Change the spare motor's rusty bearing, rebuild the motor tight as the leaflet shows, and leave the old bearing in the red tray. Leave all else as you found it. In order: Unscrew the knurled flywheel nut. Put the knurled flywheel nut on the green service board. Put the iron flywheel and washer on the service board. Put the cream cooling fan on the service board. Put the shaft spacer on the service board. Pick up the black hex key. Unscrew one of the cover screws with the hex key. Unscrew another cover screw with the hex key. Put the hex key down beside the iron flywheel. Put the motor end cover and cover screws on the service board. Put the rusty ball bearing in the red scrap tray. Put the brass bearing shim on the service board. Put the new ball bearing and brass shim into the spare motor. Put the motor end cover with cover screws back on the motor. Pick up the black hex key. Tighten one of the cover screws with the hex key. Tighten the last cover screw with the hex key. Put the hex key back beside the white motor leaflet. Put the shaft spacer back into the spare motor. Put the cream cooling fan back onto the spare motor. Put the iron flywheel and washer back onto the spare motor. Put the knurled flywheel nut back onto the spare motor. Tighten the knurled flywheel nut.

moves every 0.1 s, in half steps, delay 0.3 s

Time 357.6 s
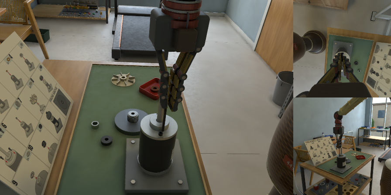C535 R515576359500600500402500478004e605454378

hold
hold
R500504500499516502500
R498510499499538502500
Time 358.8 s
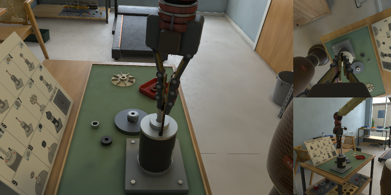C535 R513578359500600500408500539004e603455378

R498500512500622500500
R501500511500622500500
R504500514500622500500
R506500512500622500500
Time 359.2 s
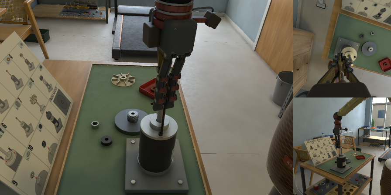C535 R512578360500600500463500593004e602456378

R508500512500624500500
R510500510500614500500
R508498506501572498500
R505498504501526498500
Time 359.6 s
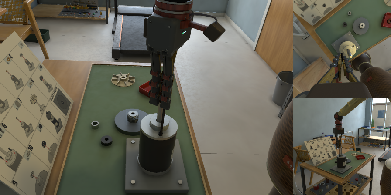C535 R512578362500600499559501581004e602456379

R503498503501504498500
hold
R503496503500496500500
R502492501502482501500
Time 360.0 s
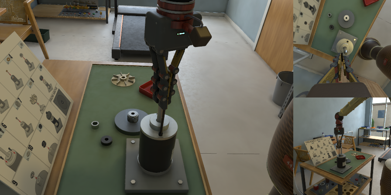C535 R513578363500600499588500548004e603455380

R500486500503462500500
R497486497501426498500
R495492493500396500500
R496498492500382500500
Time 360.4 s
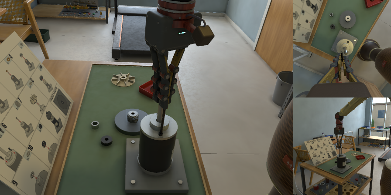C535 R513577363500600500583500556004e603455380

R499496492500380500500
R502496491500380500500
R503496493500378500500
R505496494500378500500
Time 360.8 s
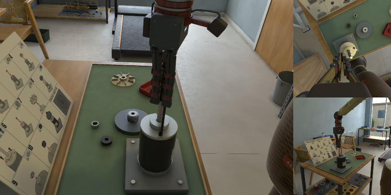C535 R512576361500600500522500598004e603455379

R508496493500378500500
R509498495500378500500
R511498496500378500500
R511496499500378500500
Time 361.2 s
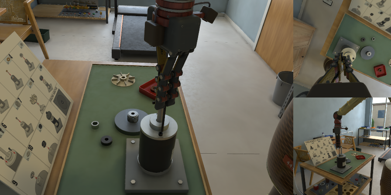C535 R512576359500600500438500578004e603455378

R512496502500380500500
R512496504500380500500
R511498506500386500500
R506498505500428500500
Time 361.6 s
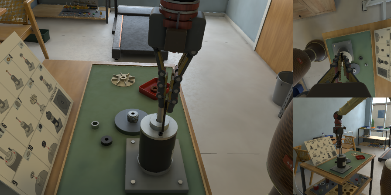C535 R514576359500600500400500500004e604455378

R503498503500474500500
hold
hold
R502504501500516500500
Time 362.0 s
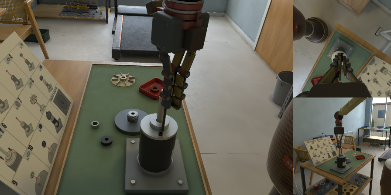C535 R516576359500600500420500440004e605454378

R500508500500538500500
R497508500499572502500
R493500499499602502500
R492500501498618499500
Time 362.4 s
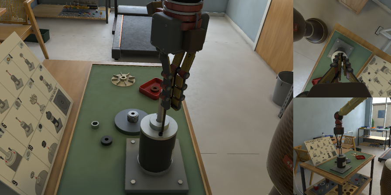C535 R516577359500600500416500446004e605454378

R492500504498622499500
R493500505500624500500
R494500508502624501500
R495500509500622500500
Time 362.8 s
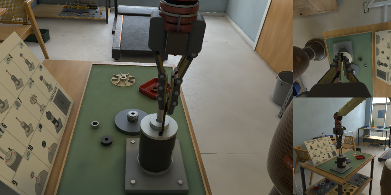C535 R514578359500600500400500506004e603455378

R497500510499622502500
R498500512499622502500
R501500511500622500500
R503500513500622500500
